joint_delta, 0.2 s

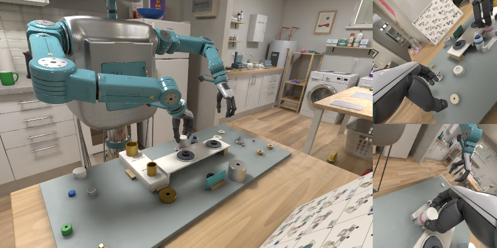R joints 78 18 -90 86 98 -52 -40, 422 44 98, -1 2 -100, -17 99 2, 31, tips 15 23 124, 24 68 125, 7 69 125. L joints 49 89 -66 129 51 -42 41, 397 342 122, 2 0 -100, -97 26 -2, 52, tips 15 -13 124, 24 -80 125, 6 -80 126. Torso joints 373. Base. Camera 898 -439 436, -63 67 -39, 71 70 5

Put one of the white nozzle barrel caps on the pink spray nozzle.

R498499499498499502498485t500508498i500497499m500496499 L500500500500500500500501t500500500i500500500m500500500 B500500500
